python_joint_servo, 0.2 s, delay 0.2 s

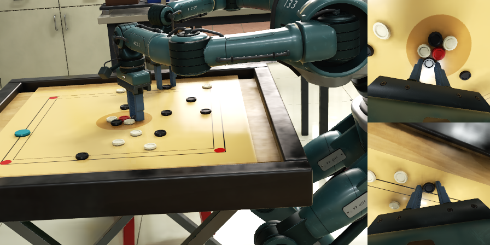R joints 89 58 -91 105 -91 88 -73, 451 -278 14, 0 0 -100, -87 -50 0, 35. L joints 88 8 -90 70 88 -89 92, 517 -5 14, 0 0 -100, 50 -87 0, 30. Torso joints 163. Base. Camera 330 1510 527, 4 -94 -34, -100 -2 -7
right.servo_j([1.549, 1.018, -1.594, 1.831, -1.595, 1.529, -1.279])
right.gripper.move(0.035)
left.servo_j([1.539, 0.137, -1.572, 1.225, 1.544, -1.553, 1.607])
left.gripper.move(0.030)
torso.move(0.163)
base.move(0.000, 0.000, 0.000)

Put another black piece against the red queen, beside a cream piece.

right.servo_j([1.551, 1.018, -1.592, 1.831, -1.593, 1.532, -1.279])
right.gripper.move(0.029)
left.servo_j([1.540, 0.138, -1.570, 1.225, 1.545, -1.555, 1.607])
left.gripper.move(0.045)
